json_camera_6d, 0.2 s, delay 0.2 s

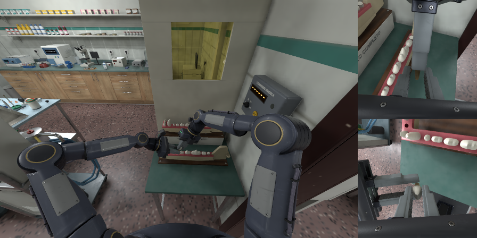R 11 162 678, -46 75 47, 86 26 43, 15. L -8 180 688, 81 34 48, 20 61 -77, 22. Base. Camera 789, 0 -78 -62
{"right": {"position": [0.011, 0.162, 0.678], "rotation": [-0.197, -0.605, 0.772, 0.865, 0.264, 0.427], "gripper": 0.015}, "left": {"position": [-0.008, 0.180, 0.688], "rotation": [0.550, -0.717, -0.428, 0.198, 0.609, -0.768], "gripper": 0.022}, "base": [0.000, 0.000, 0.000]}

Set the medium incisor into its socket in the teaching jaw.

{"right": {"position": [0.008, 0.159, 0.681], "rotation": [-0.188, -0.607, 0.772, 0.872, 0.258, 0.416], "gripper": 0.012}, "left": {"position": [-0.037, 0.173, 0.676], "rotation": [0.552, -0.731, -0.401, 0.237, 0.598, -0.766], "gripper": 0.022}, "base": [0.000, 0.000, 0.000]}
